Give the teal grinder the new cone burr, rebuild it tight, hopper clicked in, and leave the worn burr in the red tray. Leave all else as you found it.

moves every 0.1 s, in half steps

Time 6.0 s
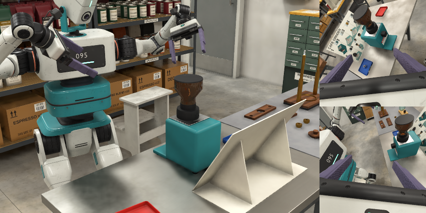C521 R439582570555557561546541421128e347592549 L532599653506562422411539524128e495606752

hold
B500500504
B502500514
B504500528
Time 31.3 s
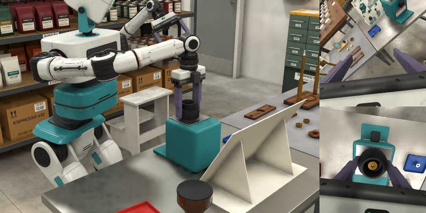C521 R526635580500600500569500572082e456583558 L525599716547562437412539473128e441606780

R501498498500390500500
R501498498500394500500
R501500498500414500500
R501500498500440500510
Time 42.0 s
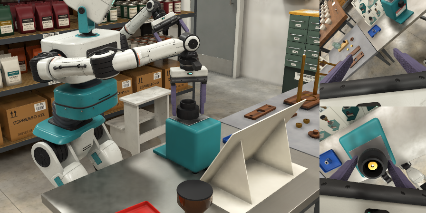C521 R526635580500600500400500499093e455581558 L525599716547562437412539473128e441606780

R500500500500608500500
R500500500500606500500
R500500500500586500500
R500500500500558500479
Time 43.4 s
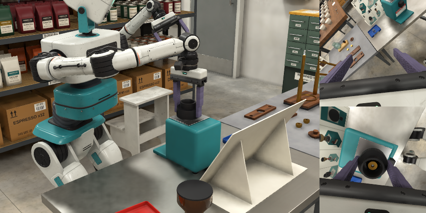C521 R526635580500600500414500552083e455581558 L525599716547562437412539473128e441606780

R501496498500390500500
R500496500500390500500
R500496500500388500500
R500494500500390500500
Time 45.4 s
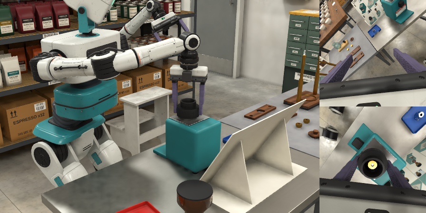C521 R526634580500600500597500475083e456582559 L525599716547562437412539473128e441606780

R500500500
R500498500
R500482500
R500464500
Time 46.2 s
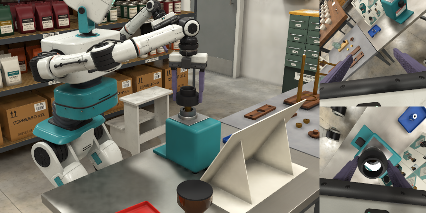C521 R525621579500600500596500471083e456576561 L525599716547562437412539473128e441606780

R459464472500522500500e461464460
R436480459500530500500e439466433
R422500450500534500500e429488421
R421518449502536501500e428506422
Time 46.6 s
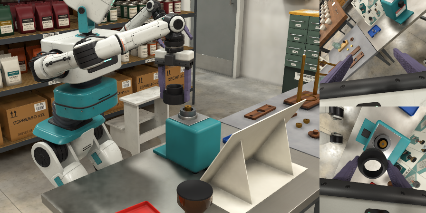C521 R511618570501600499587498450083e444570549 L525599716547562437412539473128e441606780

R421532449501536503500
R424542451501536503500
R427550454501536503500
R431554455501538503500
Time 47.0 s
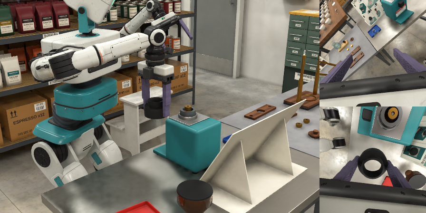C521 R495627560501600500570499428083e428575534 L525599716547562437412539473128e441606780

R434558459500538500500
R436564459500536500500
R440566461502534501500
R443570464501536503500
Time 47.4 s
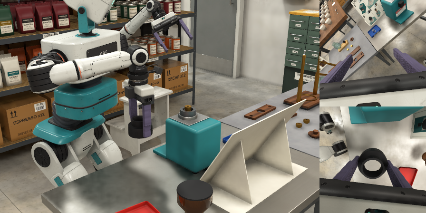C521 R481642551501600500547500412083e412582526 L525599716547562437412539473128e441606780

R447572465499536502500
R449574466500536500500
R450578469500536500500
R455580471500536500500
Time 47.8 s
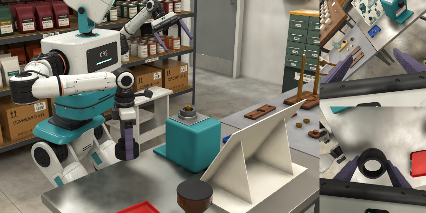C521 R470659544500600500521500402083e399590523 L525599716547562437412539473128e441606780

R459582472500536500500
R462580475500534500500
R472572483500530500500
R483560489500524500500
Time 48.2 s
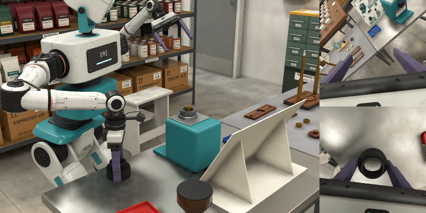C521 R463676539500600500496500400083e391596522 L525599716547562437412539473128e441606780

R491546495500514500500
R497530497
R500514500
R500504500
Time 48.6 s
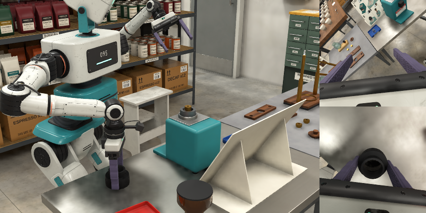C521 R462681539500600500493500400083e390598522 L525599716547562437412539473128e441606780

hold
hold
R500502500500500500522
hold
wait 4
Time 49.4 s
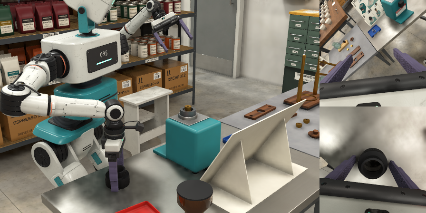C521 R462681539500600500493500400105e391599522 L525599716547562437412539473128e441606780

R500488500
R500468500
R500446500498500499479
R502430501499500497500
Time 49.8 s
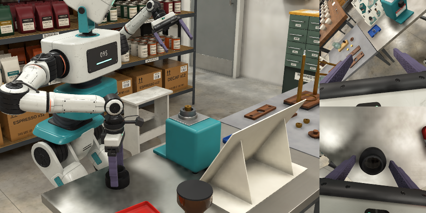C521 R462675539500600500493500400105e389597522 L525599716547562437412539473128e441606780

R512420507501498492500
R529418519502496482500
R546420532501494475500e489476500
R559426541500494470500e502476501
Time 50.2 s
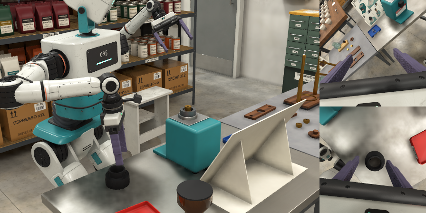C521 R468657542513599500495501400084e387592522 L525599716547562437412539473128e441606780

R568432546500494470500
R571436550500494470500
R573440550501494468500
R574442553503494469500
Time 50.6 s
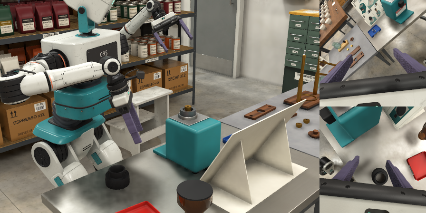C521 R483643553535593501500501400084e391589522 L525599716547562437412539473128e441606780

R576442554503496469500
R575444555501494468500
R575446555501494468500
R578446554501494468500e542486507
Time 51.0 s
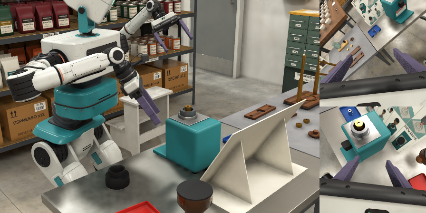C521 R500630565556583504504501400084e400587523 L525599716547562437412539473128e441606780

R578448554501494468500
R574450555500494470500
R564456547501496475500
R547468534501498479500
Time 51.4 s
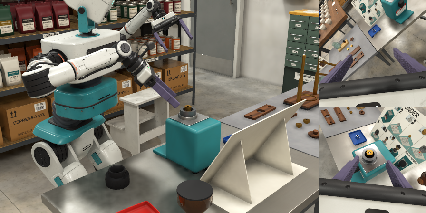C521 R516620576572569506509500400084e411585525 L525599716547562437412539473128e441606780

R528480521501498485500
hold
R502498501
R500500500
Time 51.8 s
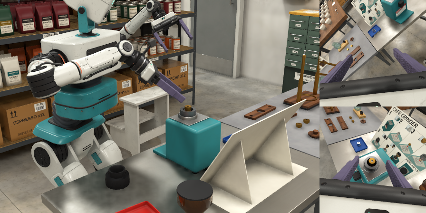C521 R520617579576565507509500400084e413586526 L525599716547562437412539473128e441606780

hold
R510510502
R526526503
R537542503
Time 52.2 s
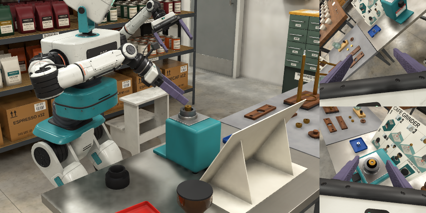C521 R524621580576565507509500400084e415587526 L525599716547562437412539473128e441606780

R537556503
R526556503e518522504
R512544502
R502524501
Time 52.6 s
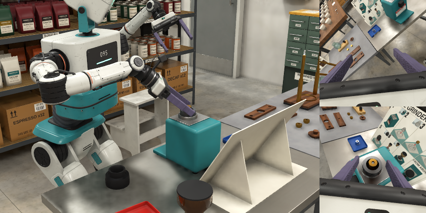C521 R529631580576565507509500400084e419592528 L525599716547562437412539473128e441606780

R500510500
hold
hold
R498500499500500500460
R498500499500500500460
